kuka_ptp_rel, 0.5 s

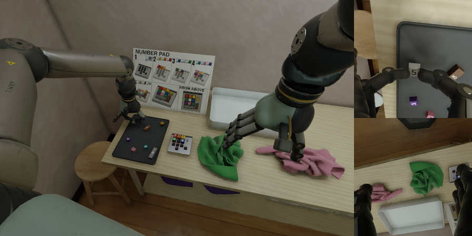R joints 134 26 -103 122 -74 37 97, 396 -75 1130, 0 0 -100, 0 100 0, 126, tips 0 -75 145, 23 74 147, 0 74 147, -23 74 147. L joints 99 48 -127 78 -64 9 -140, 569 428 831, -1 5 -100, 16 -99 -5, 10, tips 0 16 129, 23 -88 141, 0 -12 131, -23 -91 138. Torso joints 730. Base. Camera 130 30 1456, 63 24 -74, 35 -93 0

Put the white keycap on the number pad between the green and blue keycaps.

R: PTP_REL {A1 -0.17, A2 -0.03, A3 -0.09, A4 0.05, A5 0.09, A6 -0.22, A7 0.05}
L: PTP_REL {A1 2.29, A2 -4.29, A3 4.74, A4 11.50, A5 -4.09, A6 -1.81, A7 14.39}
L: GRIP(0.0)
L: SET_index({index_x 0.0, index_y -0.4, index_z -1.0})
SET_torso({t1 1.5})
